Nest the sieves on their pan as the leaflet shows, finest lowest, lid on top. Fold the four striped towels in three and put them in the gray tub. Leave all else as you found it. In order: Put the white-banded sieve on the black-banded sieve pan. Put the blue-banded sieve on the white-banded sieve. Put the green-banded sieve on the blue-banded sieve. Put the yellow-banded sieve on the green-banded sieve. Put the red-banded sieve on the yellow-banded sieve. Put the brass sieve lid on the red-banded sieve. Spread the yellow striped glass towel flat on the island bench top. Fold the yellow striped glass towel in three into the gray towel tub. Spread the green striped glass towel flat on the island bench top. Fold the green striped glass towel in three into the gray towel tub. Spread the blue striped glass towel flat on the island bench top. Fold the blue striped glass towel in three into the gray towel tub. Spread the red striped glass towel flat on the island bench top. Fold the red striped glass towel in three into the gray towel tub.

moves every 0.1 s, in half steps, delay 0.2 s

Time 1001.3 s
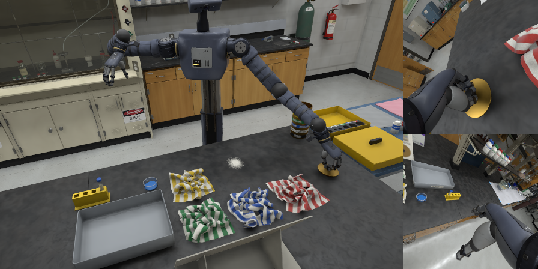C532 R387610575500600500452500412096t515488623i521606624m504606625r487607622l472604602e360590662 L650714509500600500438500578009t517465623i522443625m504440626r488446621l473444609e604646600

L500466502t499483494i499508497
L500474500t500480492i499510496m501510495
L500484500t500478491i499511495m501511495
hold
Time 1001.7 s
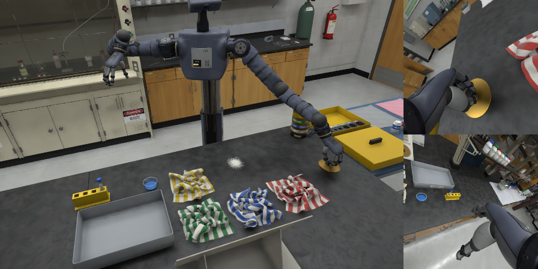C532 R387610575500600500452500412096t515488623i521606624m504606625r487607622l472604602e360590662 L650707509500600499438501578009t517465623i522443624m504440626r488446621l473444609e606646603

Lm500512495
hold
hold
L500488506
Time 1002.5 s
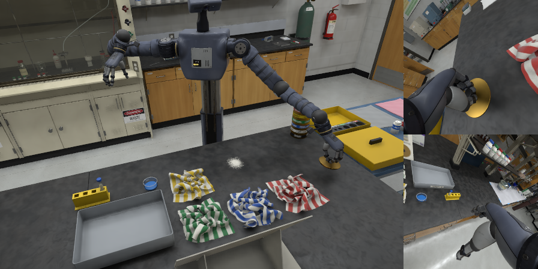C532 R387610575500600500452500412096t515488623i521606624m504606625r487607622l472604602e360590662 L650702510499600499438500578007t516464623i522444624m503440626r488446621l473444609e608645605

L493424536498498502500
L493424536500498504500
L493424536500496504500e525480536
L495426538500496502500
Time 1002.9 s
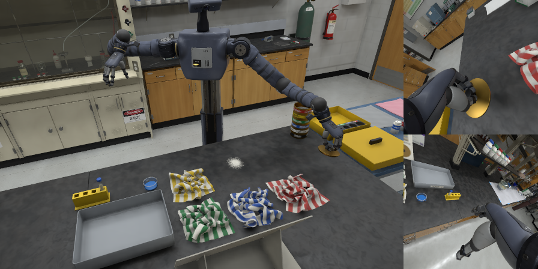C532 R387610575500600500452500412096t515488623i521606624m504606625r487607622l472604602e360590662 L649687517499600498436501577007t516464623i520444624m504440627r488448621l473446609e614643615

L495432546500496500500
L494440558502494496500
L495450566502492494500
L495458572505492492500
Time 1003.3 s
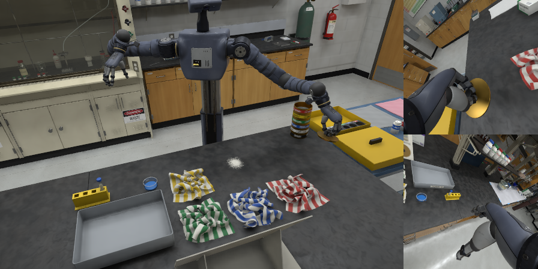C532 R387610575500600500452500412096t515488623i521606624m504606625r487607622l472604602e360591662 L648673524497600497434500576007t516464623i520444624m505440627r488448621l473446609e618640623

L494464576505492492500
L496466576505490492500t500478491i500510496m500515492
L496466576505490490500
L496466576505492490500
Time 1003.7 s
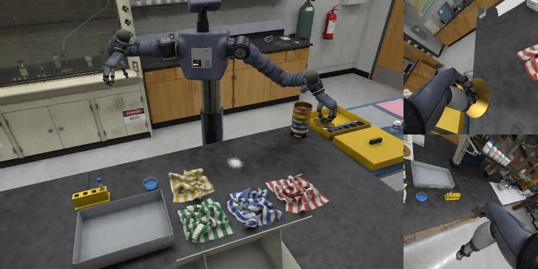C532 R387610575500600500452500412096t515488623i521606624m504606625r487607622l472604602e360591662 L647661541503600499430503571007t516464623i520445624m505440627r488448621l473446609e618642635

L496468578505492492500e490502551
L494476580504494494500e484504555
L492486582502496496500e474510558
L492496584t499479492i499508497m502516492e465514564
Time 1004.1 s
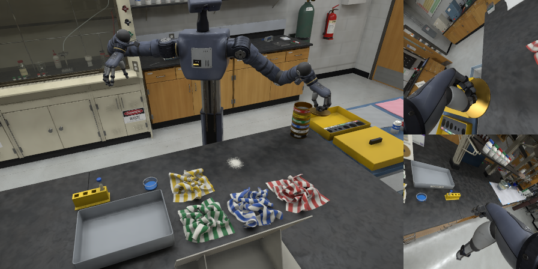C532 R387610575500600500452500412096t515488623i521606624m504606625r487607622l472604602e360591662 L647654556510600501426507567006t516464623i521445624m503440626r488448621l473446609e615643646

L492500584e459514565
L492502584e455510565
L490502581
L490504581
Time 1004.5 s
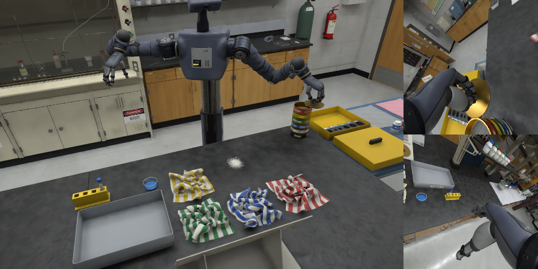C532 R387610575500600500452500412096t515488623i521606624m504606625r487607622l472604602e360590662 L645652576512599502425508565006t516464623i521445624m503440626r488448621l473446609e608646660

L490508581
L493524568
L494538552
L496538530
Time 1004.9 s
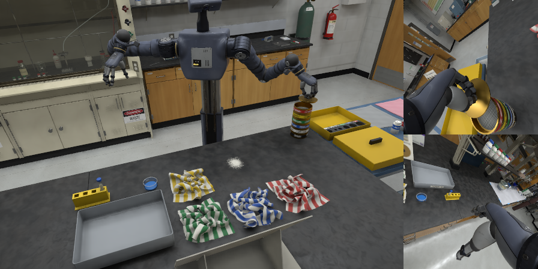C532 R387610575500600500452500412096t515488623i521606624m504606625r487607622l472604602e360590662 L643653595512599502425508565006t516464623i521445624m503440626r488448621l473446609e595648674

L499530510
L500518500
hold
Lm502517491
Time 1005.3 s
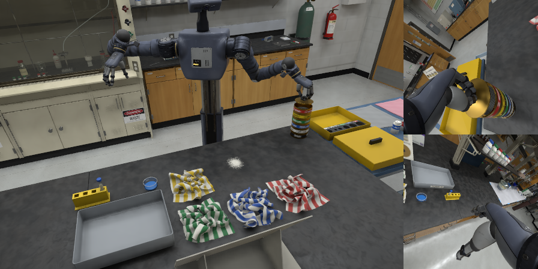C532 R387610575500600500452500412096t515488623i521606624m504606625r487607622l472604602e360590662 L642661602512599503425508565006t516464623i521445624m503440626r488448621l473446609e585650681

hold
hold
hold
L500500498502500498500
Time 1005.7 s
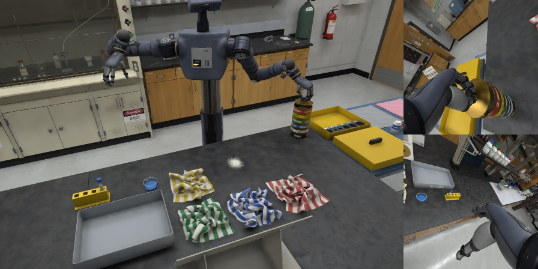C532 R387610575500600500452500412096t515488623i521606624m504606625r487607622l472604602e360590662 L642662602512599503425507565007t516464623i521445624m504440626r488448621l473446609e585650681

L500502498504500498500
L498506498504500496500
L496508498507500492500
L496510498
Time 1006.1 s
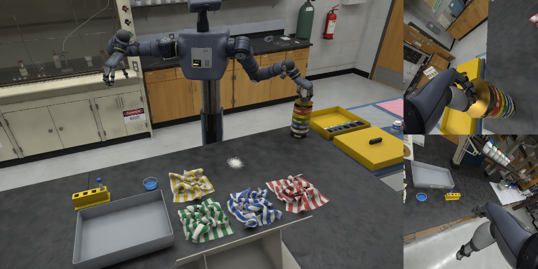C532 R387610575500600500452500412096t515488623i521606624m504606625r487607622l472604602e360590662 L642662602513599504425507565007t516464623i521446624m505440626r488448621l473446609e585650681

L498510498504500496500
L500510498
L500510500
L500512500
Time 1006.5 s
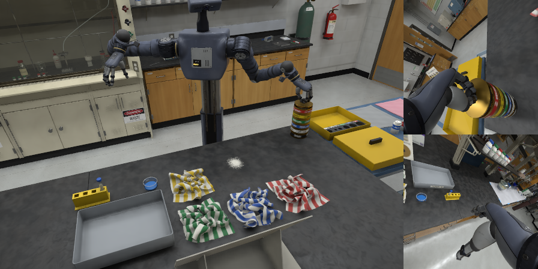C532 R387610575500600500452500412096t515488623i521606624m504606625r487607622l472604602e360590662 L641664601517598508425508566007t516464623i521446624m505440626r488448621l473446609e585650680

L500510500
L500506502
L500504502
L500502500
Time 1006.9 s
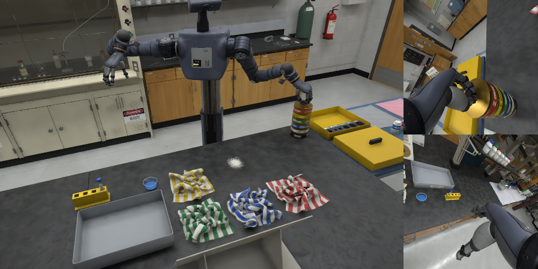C532 R387610575500600500452500412096t515488623i521606624m504606625r487607622l472604602e360590662 L642666601517598508425507566007t516464623i521446624m505440626r488448621l473446609e583651680

hold
Li499507498m500518490
hold
hold
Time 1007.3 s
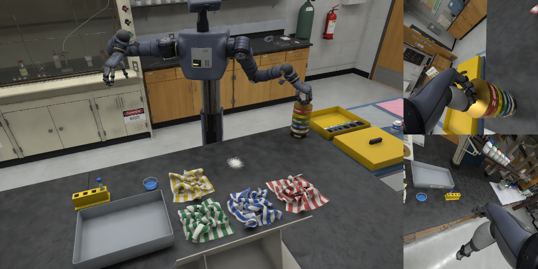C532 R387610575500600500452500412096t515488623i521606624m504606625r487607622l472604602e360590662 L641667601517598508425508566007t515464623i521446624m505440626r488448621l473446609e583651681

L500502500t499480492i499507497m504518490
hold
L498504500
L500506500
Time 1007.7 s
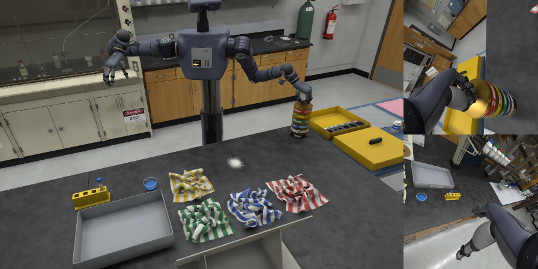C532 R387610575500600500452500412096t515488623i521606624m504606625r487607622l472604602e360590662 L642667601517598508425508566005t516463623i521446624m503440626r488448621l473446609e583651681

Li500502499m494518491
hold
Lt503480492i500501500m495519490r500501500
Li500505498
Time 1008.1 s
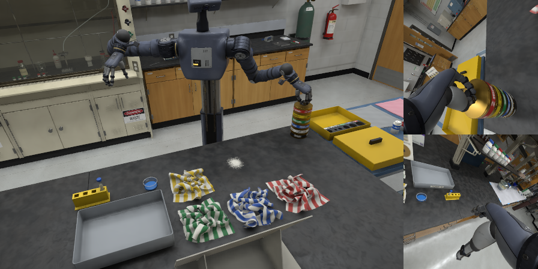C532 R387610575500600500452500412096t515488623i521606624m504606625r487607622l472604602e360590662 L641667601517598508425508566004t514464623i521449623m510440626r487448622l473446609e583651680

R502498500 Lt503486495i500504498m499515492
Lt500495499i500501500m500505498r500500499
L502502502t500501500i500497501m501499500r500499500l500499500
L502500502t500503500i500495501m501498500r500497500l500497500
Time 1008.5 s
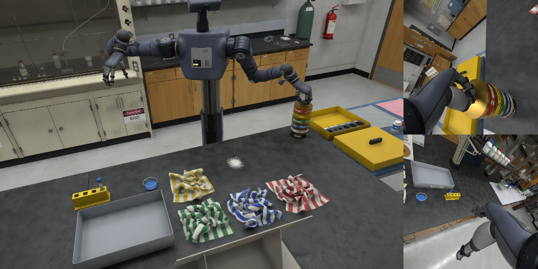C532 R387610575500600500452500412096t515488623i521606624m504606625r487607622l472604602e360590662 L641667601517598508425508566003t513463623i521452622m505439626r487447622l473446609e583651680

L502498500t499504500i500495500m501497500r500496500l500496500
Lt499505500i500495500m501497499r500495500l500495500
Lt500514501i500484502m500490499r499481499l500487500
Lt501522501i500478503m499487499r501478499l500482501
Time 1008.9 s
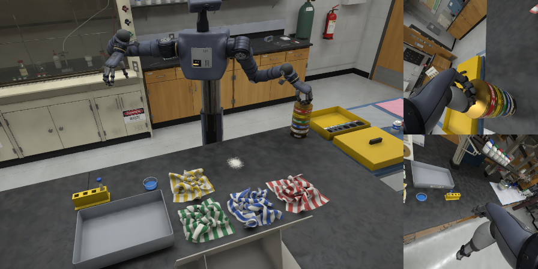C532 R387609575500600500452500412096t515488623i521606624m504606625r487607622l472604602e360590662 L641667601517598508425507566010t514466623i521447622m506436626r487443622l473442609e583651680

Lt501518501i500481502r501483499
Lt502514501i500489501m499494500r501493500l500489499
Lt502508500l500494499
Lt502506500m499500500
